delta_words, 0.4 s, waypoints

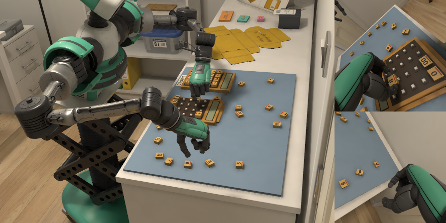R 15 692 848, 1 100 0, 97 -1 26, 15, tips 14 26 125, 15 68 125, 7 44 74, -10 40 66, -21 39 59. L 45 782 1283, 1 100 5, 31 -5 95, 10, tips 15 -30 124, 15 -65 125, 6 -45 63, -10 -43 56, -22 -42 51. Base. Camera 844, -5 55 84, 100 9 0

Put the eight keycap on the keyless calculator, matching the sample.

R right 0 close 1t500501500i500501500m500500500r500500499l500500500 L left 8 down 8 near 4 cw 1 close 10t501488496i502513496m500500500r500499500l501501501 B500500500
